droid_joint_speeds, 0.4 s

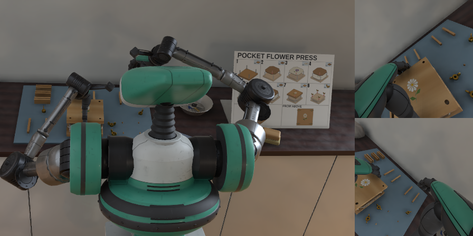R joints 110 31 -73 103 70 -81 58, 563 15 211, -2 14 -99, 96 27 1, 96, tips 15 -27 114, 21 121 114, 4 121 116, -12 122 112, -29 118 91. L joints 49 39 -21 120 34 -95 36, 562 200 77, 2 -4 -100, -100 0 -2, 96, tips 15 23 117, 22 -119 117, 4 -118 119, -12 -118 115, -28 -107 100. Torso joints 127. Base. Camera -918 218 1184, 78 -19 -60, -15 -98 12

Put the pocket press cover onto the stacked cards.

[0.00, 0.00, 0.00, 0.00, 0.00, 0.00, 0.00, 0.00, 0.000, 0.000, 0.000, 0.000, 0.000, 0.000, 0.000, 0.000, 0.000, 0.000, 0.000, 0.000, 0.000, 0.000, 0.000, -0.05, 0.01, 0.00, 0.01, -0.02, 0.04, 0.00, 0.00, -0.001, 0.003, -0.001, 0.001, 0.003, 0.000, 0.000, 0.000, 0.000, 0.000, 0.000, 0.000, 0.000, 0.000, 0.000, 0.000, 0.000, 0.000, 0.000]
